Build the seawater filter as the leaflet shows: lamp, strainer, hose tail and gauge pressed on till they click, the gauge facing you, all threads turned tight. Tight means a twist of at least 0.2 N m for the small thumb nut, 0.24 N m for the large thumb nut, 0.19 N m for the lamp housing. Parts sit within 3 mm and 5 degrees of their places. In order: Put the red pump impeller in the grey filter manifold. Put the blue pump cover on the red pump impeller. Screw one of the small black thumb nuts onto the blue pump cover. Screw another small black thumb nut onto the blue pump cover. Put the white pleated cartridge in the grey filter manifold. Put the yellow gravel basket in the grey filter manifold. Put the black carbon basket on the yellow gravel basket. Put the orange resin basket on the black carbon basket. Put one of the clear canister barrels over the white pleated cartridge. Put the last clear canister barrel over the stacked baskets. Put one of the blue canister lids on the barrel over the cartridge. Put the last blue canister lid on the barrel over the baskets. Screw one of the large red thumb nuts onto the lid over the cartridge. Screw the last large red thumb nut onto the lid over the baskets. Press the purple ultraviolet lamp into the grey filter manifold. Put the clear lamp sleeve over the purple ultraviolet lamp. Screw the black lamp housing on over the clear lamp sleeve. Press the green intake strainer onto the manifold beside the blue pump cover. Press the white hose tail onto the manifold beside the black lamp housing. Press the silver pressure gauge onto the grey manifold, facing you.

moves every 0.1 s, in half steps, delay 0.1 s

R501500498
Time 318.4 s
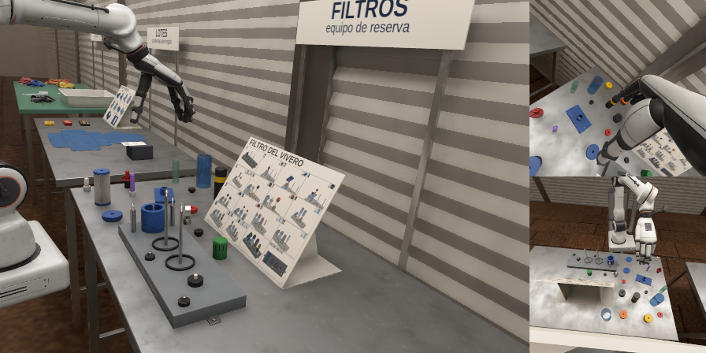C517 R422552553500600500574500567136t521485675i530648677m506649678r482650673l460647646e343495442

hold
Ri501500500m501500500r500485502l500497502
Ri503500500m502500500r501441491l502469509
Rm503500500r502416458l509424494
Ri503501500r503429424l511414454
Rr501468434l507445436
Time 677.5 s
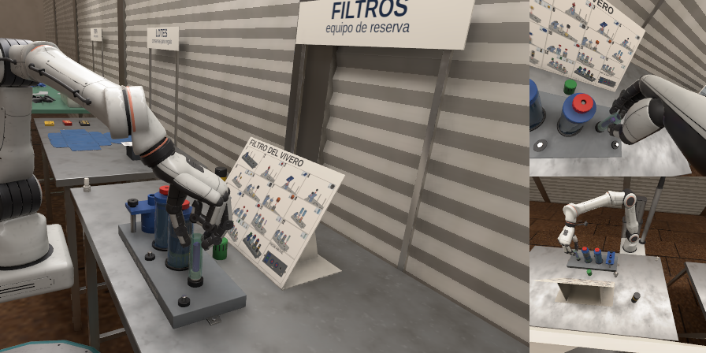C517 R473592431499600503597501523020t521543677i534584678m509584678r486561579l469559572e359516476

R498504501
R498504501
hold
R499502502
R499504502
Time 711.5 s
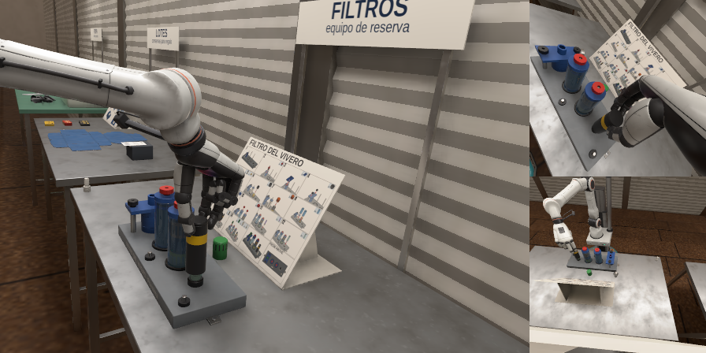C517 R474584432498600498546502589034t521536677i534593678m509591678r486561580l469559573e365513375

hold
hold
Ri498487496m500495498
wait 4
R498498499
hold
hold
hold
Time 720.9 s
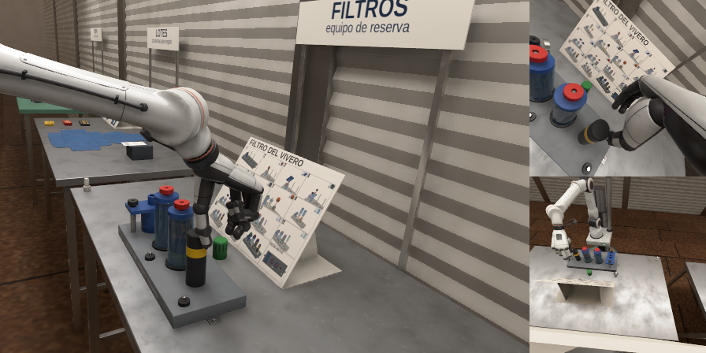C517 R485590435500600500567500574055t518525677i534602678m509602678r486558593l470556584e369513377

R465498486t506501500
R464498494t507502500
R465498505
R469498514t506504500
R473498521t506505500
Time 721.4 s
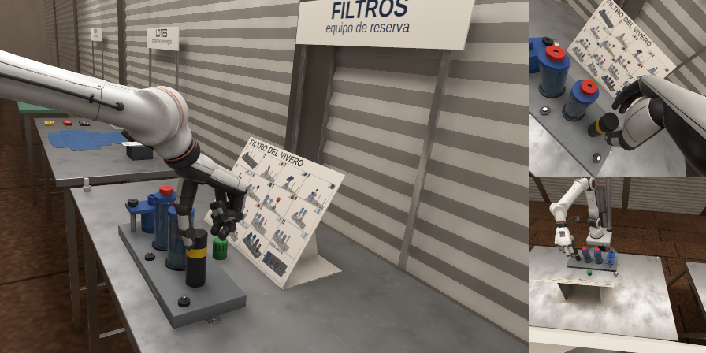C517 R477590433501600500567500574056t521525677i534602678m509602678r486558593l470556584e361513374

R480500527t505507499
R489500532t503508499
R496498534t501509499
R510498532t499508499
R518498530t497506499
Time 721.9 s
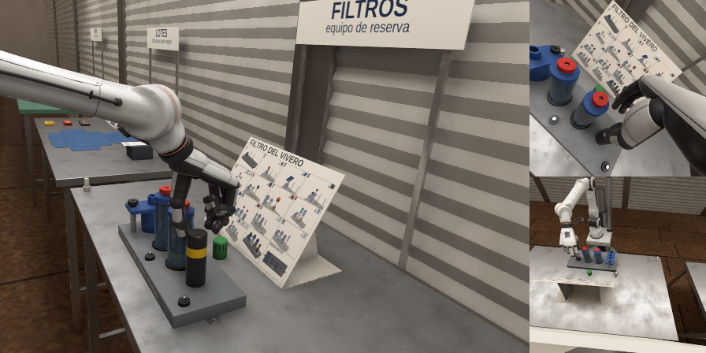C517 R473590441500600500568500574051t526529677i534602678m509602678r486558593l470556584e360513374

R529500521t496504499
R536500512t495503499
R538500496t494501500
R538500482t493499500
R532500470t491496501
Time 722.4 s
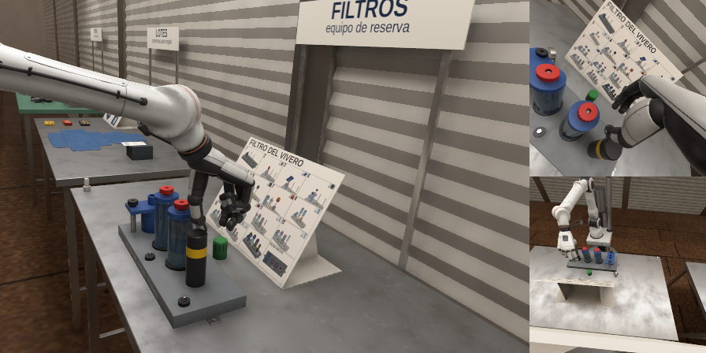C517 R482590445499600500568501573043t527537675i534602678m509602678r486558593l470556584e368513377

R524500461t491492501
R506502456t493489501
R492502454t496488501
R479500463t500488501
R470500473t502491501
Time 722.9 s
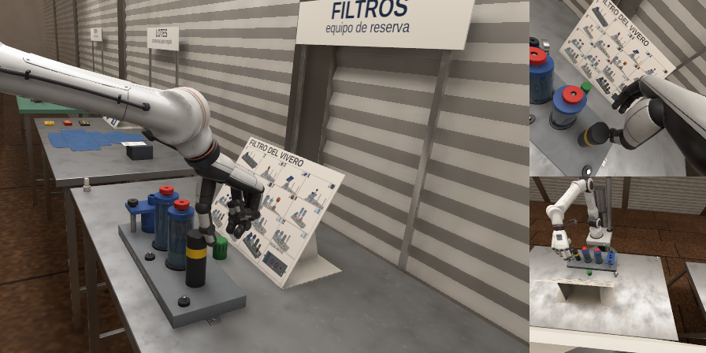C517 R485590435500600500568500574050t515530676i534602678m509602678r486558593l470556584e370513377

R467498484t504495501
R464498494t505498501
R468498503t505501501
R472500511t505503500
R476500520t504505500
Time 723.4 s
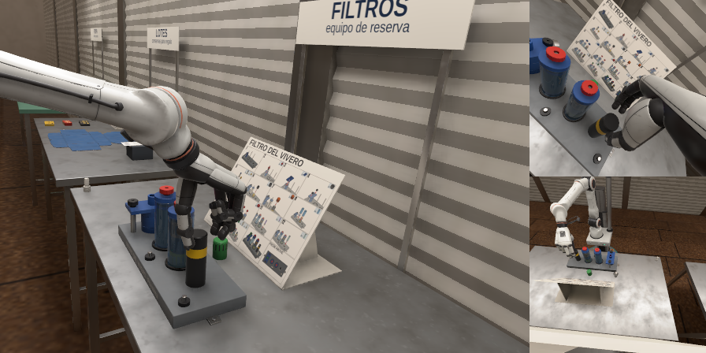C517 R477590433501600500568499574057t519523677i534602678m509602678r486558593l470556584e361513374

R480500526t503506500
R489498530t503507499
R499498533t502508499
R510498532t500508499
R520498531t499509499
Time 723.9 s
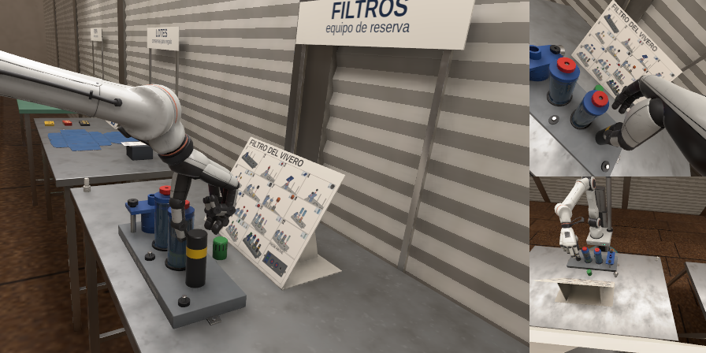C517 R473590441500600500568500574055t524526677i534602678m509602678r486558593l470556584e360513374

R531500523t498509499
R538500513t496507499
R540498497t495505499
R540500482t493501499
R534500468t493498500
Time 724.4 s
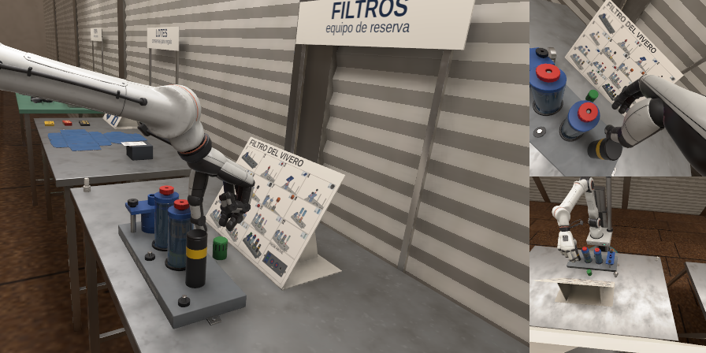C517 R482590445499600500568501573043t526537676i534602678m509602678r486558593l470556584e368513377

R524500459t493494501
R506500456t495491501
R494502457t497489502
R481502463t500488502
R471500471t502489501
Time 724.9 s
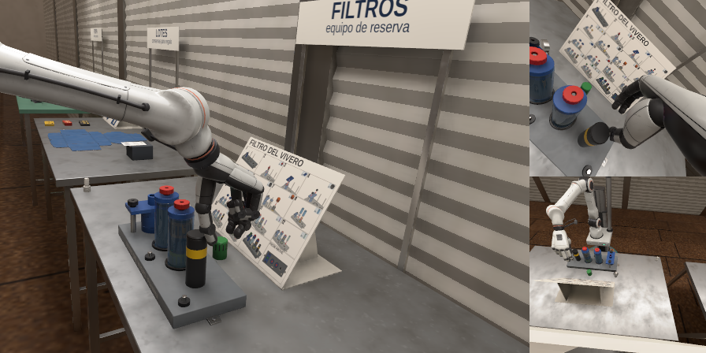C517 R485590435500600500568500574047t516534676i534602678m509602678r486558593l470556584e369513377

R466498482t504492501
R464498494t505496500
R467498505t505499500
R471500513t505502500
R476500518t504504500
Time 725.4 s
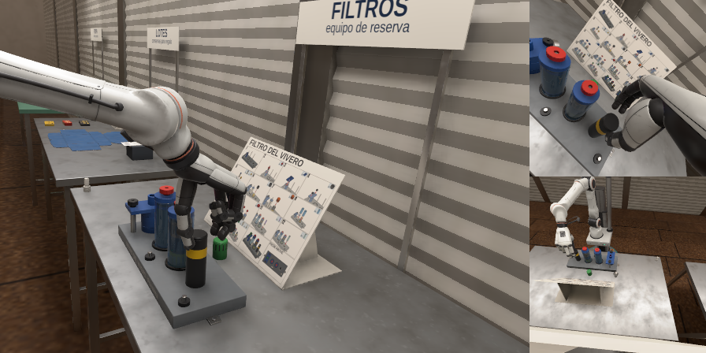C517 R477590433501600500568499574057t520523677i534602678m509602678r486558593l470556584e361513374

R481500524t503505500
R489498530t502507500
R499498533t501507500
R510498532t500508499
R518498530t499509499
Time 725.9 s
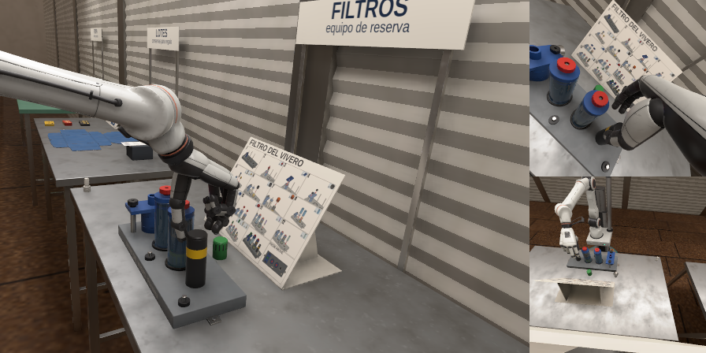C517 R473590441500600500568500574055t524526677i534602678m509602678r486558593l470556584e360513374

R531500521
R538500511t496506499
R540500497
R540500482t492501500
R534500468t492497500
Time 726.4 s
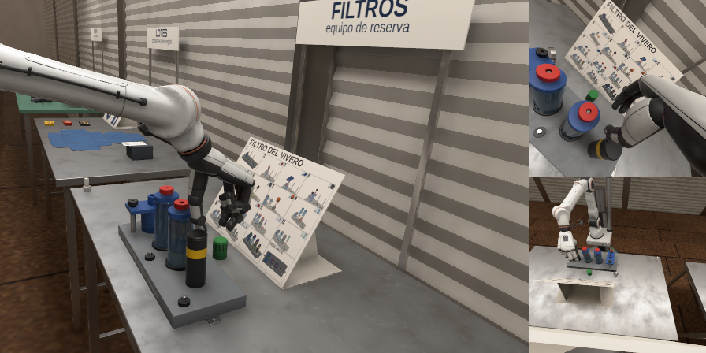C517 R482590445499600500568501573043t526537676i534602678m509602678r486558593l470556584e368513377

R524502459t492493501
R508502457t494490501
R496502457t497488501
R491500473t500488501
Rt502490501
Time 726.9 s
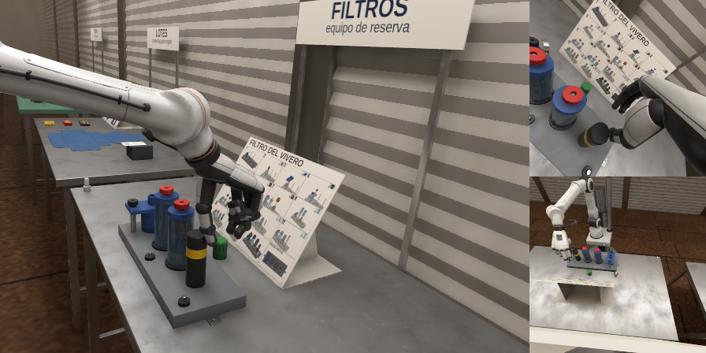C517 R485590436500600500568500574048t516532676i534602678m509602678r486558593l470556584e370513377

Rt503494501
Rt504496501
R497500497t505498501
R485500487t506499501
R473498480t506499501
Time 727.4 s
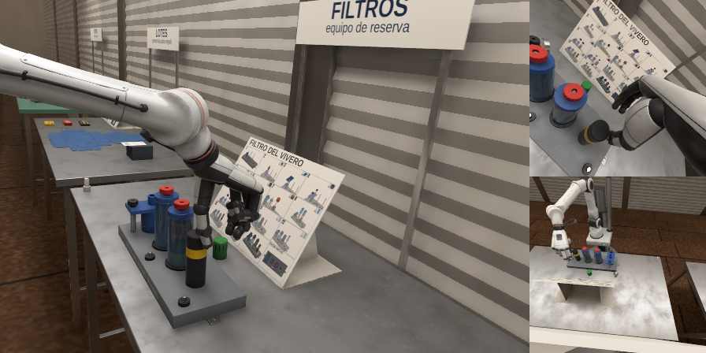C517 R485590435500600500567500574053t517528677i534602678m509602678r486558593l470556584e369513377

R465498484t507499500
R462498493t507501500
R455502496
R452506493t506504500
R469504493t503504500
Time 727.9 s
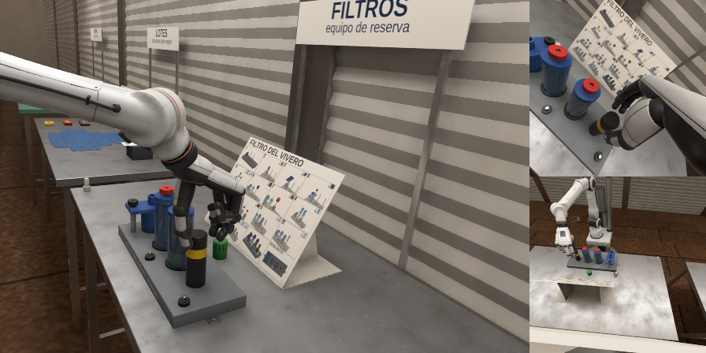C517 R475591432500600500568500574054t524527677i534602678m509602678r486558593l470556584e360513374

Rt498504500
Rt496503500
Rt496503500i500497500m500498500
Rt498506500i500495500m500495500
Rt499506500i500495500
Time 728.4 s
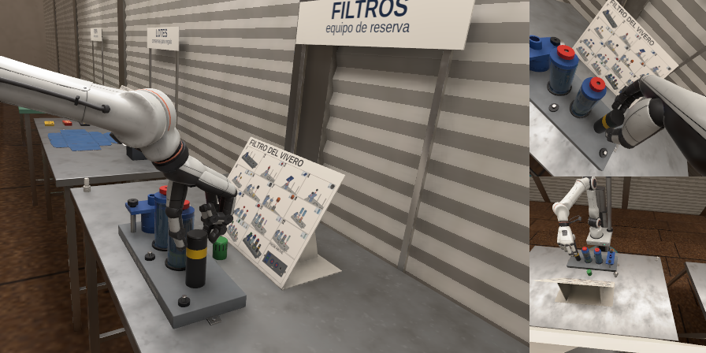C517 R473591431500600500568500574047t522532677i534600678m509601678r486558593l470556584e357513373

Rt500506500i500495500m500495500
Rt500506500i500495500m500495500
Rt500505500i500499500m500501500
Rt500506498i499497499m500498499
Rt501515496i499492498m500493498r500500497l500501497
Rt502523493i498487497m500488496r500500496l501501496
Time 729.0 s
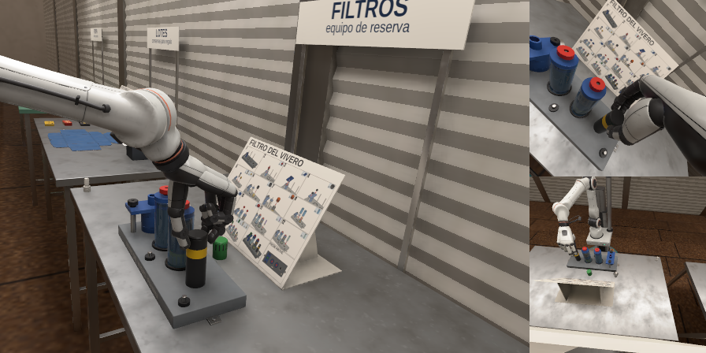C517 R473591431500600500568500574037t521539677i534596678m509597678r486558593l470556584e357513373

Rt502524493i498486497m499488496r500500496
Rt503525493m499487496r500500496l501501496
Ri498486496r500500496
Rm500488496r500501496l500501497
Rr499501496l500501497
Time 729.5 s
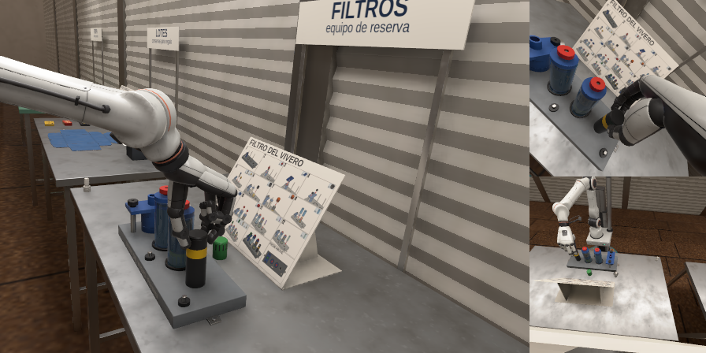C517 R473591431500600500568500574034t521540677i534595678m508595678r486558588l470557579e357513373

hold
R498500499500502500500r499501496l500501497
R498500499500516500500
R498498499500530500500r500501497l500501497
R498498499500536500500r500502498
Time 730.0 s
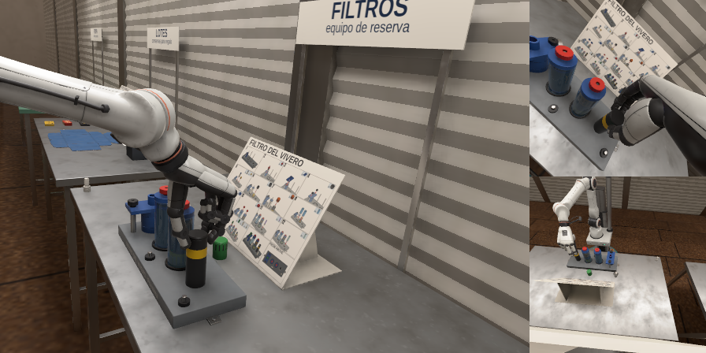C517 R473591431500600500571500570034t520540677i534594678m509595678r486559581l469559574e356513373

R498498499500538500500
R498498499498540499500
R498498499498540499500
R500498500498540499500
R501498498498540499500t509525493i498488497
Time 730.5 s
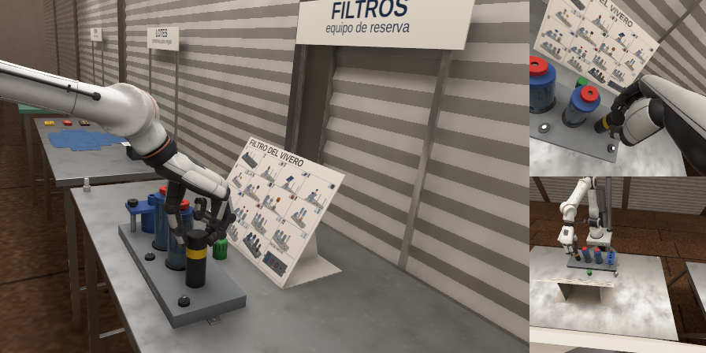C517 R473591432500600500591500541034t517540676i534594678m509596678r486560580l469560572e352513370

R501498498498540499500
R501498498498538499500
R501498498500530500500
R501498498500520500500t512525493i497487497
R500498500498516499500
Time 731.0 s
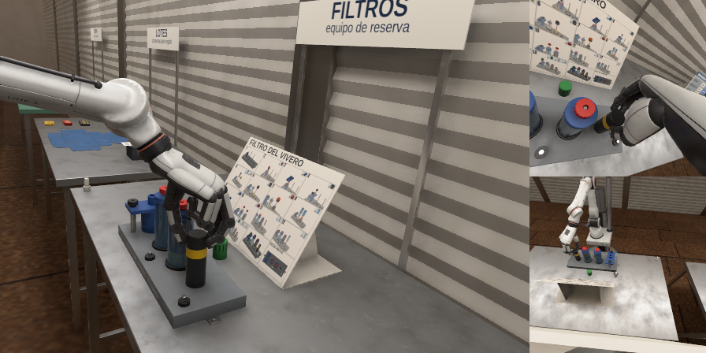C517 R473591432500600501600500509033t516540676i535594678m509595678r486560580l469560572e353513369

R500498500498514499500
R500500500499514502500t513525493m499487495
R501498498500500500500
R499498498t514526492
hold
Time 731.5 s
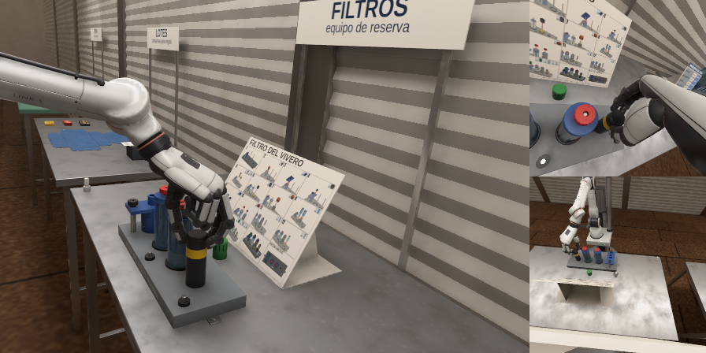C517 R473591432501600500600499502033t517540676i535593678m509595678r486560580l469560572e354513370

hold
Rt514525493i496487496
Rt513523494i497488497m500488496
Rt506510498i499495499m500495499
Rt499500500i501500500m500501500
Rt499499500i500501500
Rt499499500i500502500m500501500
Rt500498500i500502500m500502500
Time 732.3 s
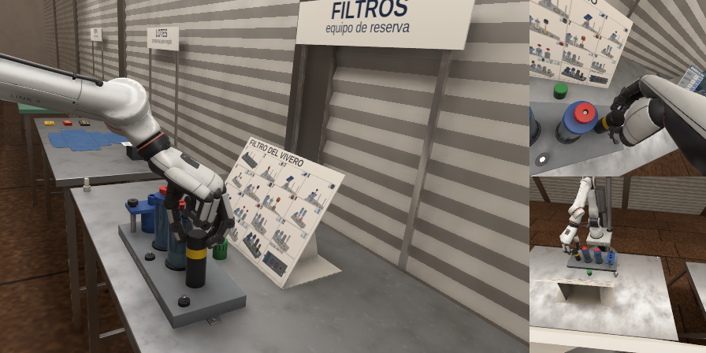C517 R473591432501600500600499502037t518538677i535595679m509597678r486560580l469560572e354513370

Rt500497500i500504500m500504500
Rt502493499i499507499m500507499r500500504l501498505
R500500500t503494500i499505500m500504500r500498505l500498504
Rm500501500r500497510l501497508
Rt502499500i499500500m500498500l500499505
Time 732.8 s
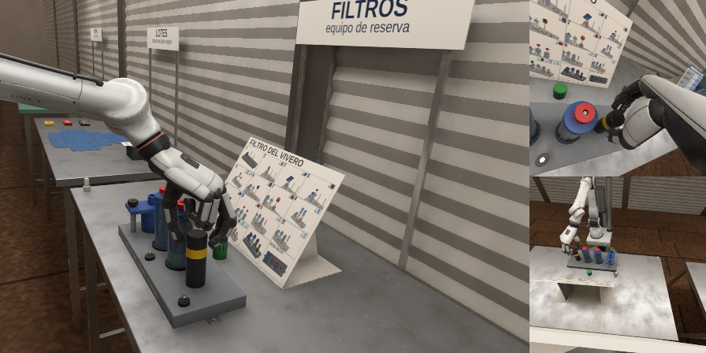C517 R473591432501600500600499502050t520531676i535602678m509603678r486559584l469558576e354513370

Rr500500505l500500504
Rr500500503l501500502
Rr500500503l501500502
Rl501500502
Rr500500502l500500502
R501480498
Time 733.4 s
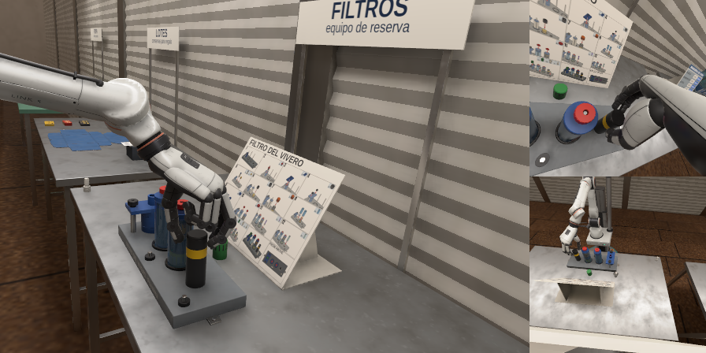C517 R473591432501600500600499502049t521531676i534602678m509602678r486558593l469556583e354513370

R500454500t500498500i500502500m500502500l501499501
R510436517500508500500m500503500l501499501
R523432544500516500500i500502500
R538448571499524502500m500501500
R550474587499530502500
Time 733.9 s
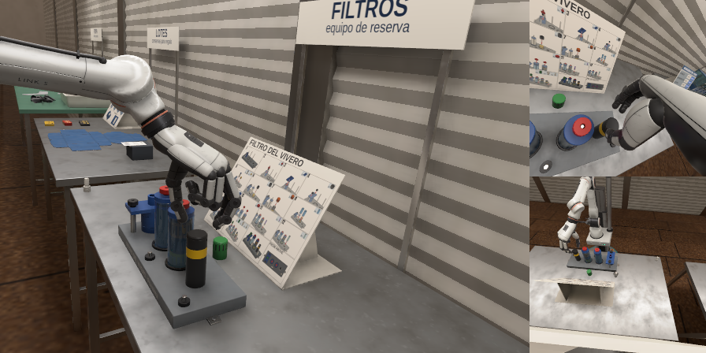C517 R475579436501600501600499496053t521529676i534604678m509604678r486557594l470555585e358513372

R550502595499534502500
R544518600500536500500
R525540595500536500500
R507562585500536500500
R490578570500534500500
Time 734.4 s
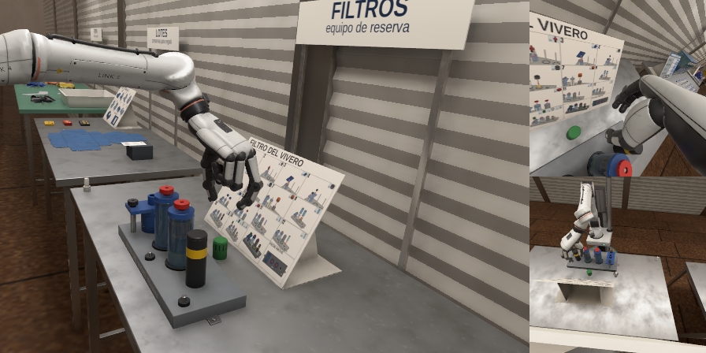C517 R486580461500600500593500464054t521529676i534604678m509604678r486557594l470555585e381517394

R479582552500530500500
R479574536500522500500
R483564524500516500500
R490550512502510501500
R495536505502506501500
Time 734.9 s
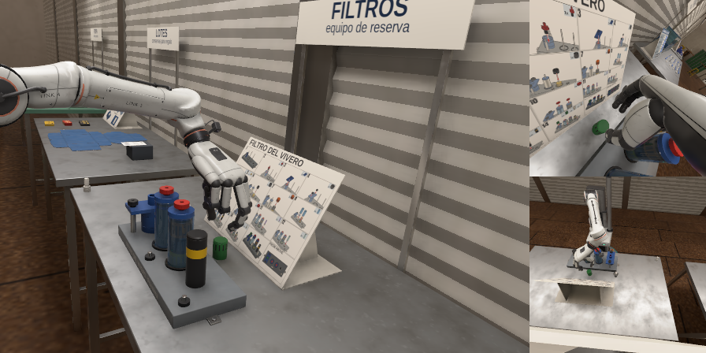C517 R483600475500600499581499442054t521529676i534604678m509604678r486557594l470555585e389524409

R498520499
R498506499500502500500
R499498498
hold
hold
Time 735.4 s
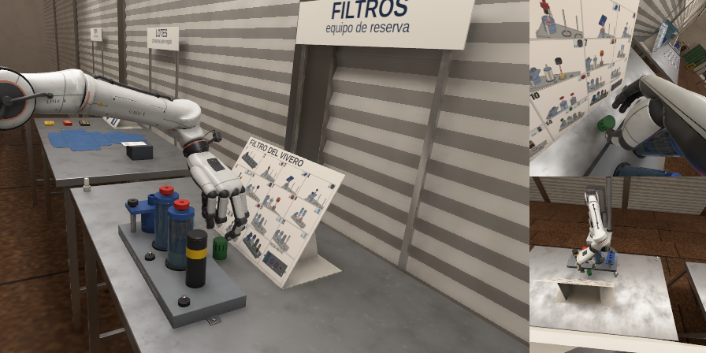C517 R482605476500600500579500439054t521529676i534604678m509604678r486557594l470555585e390526411

hold
hold
R501498496
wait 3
R497512497
R495528496
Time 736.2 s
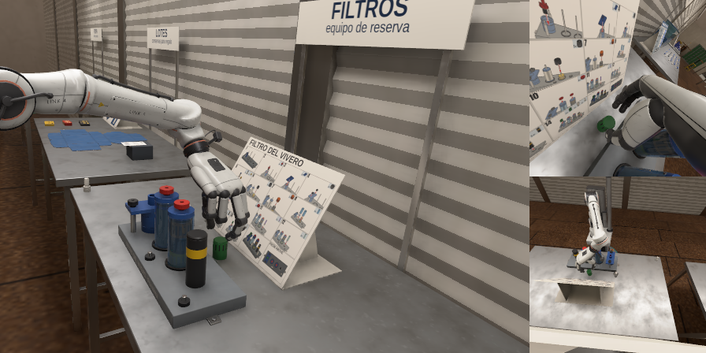C517 R482606476500600500579500439054t521529676i534604678m509604678r486557594l470555585e390526411

R497538497
R499534498t500502500i500497500m500497500
R499528496t500504500r500500499l500500499
R499520498t500501500i500498500m500498500r500499500l501500500
R499510498t500505499i500497499m500497499r500500499l500500499
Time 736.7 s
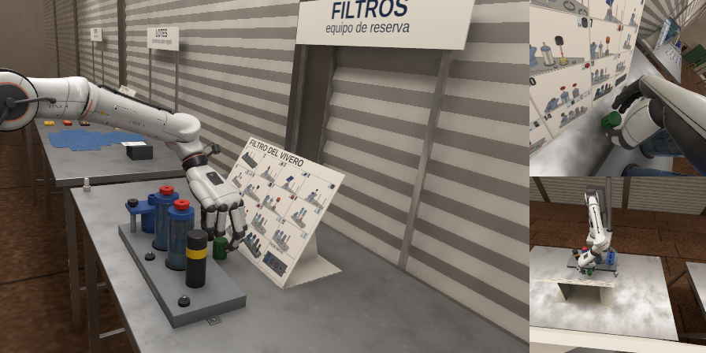C517 R482614475500600500579500439049t521532676i534601678m509602678r486557594l470555584e390526412

Rt500499500i500501500m501500500r500500501l500500501
Ri500501500m500501500
Rt500499501i500499501m500498501
Rt500503500i500495500m500495500
Rt500504500m500495500r500500499
Rt500504500i500494500m500495500
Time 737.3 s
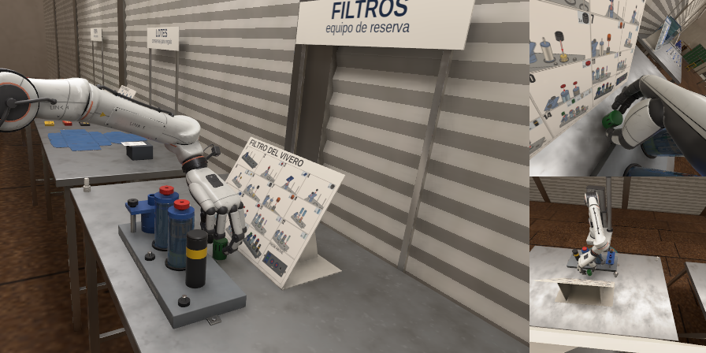C517 R482615475500600500579500439045t521532676i534599678m509599678r486557594l470555585e390526412

Rt500503500i500495500m500495500
Rt500503500i500495500m500495500
Rt500503500i500494500m500495500
Rt500504500i500495500m500495500
Rt500499500i500499500m500495500
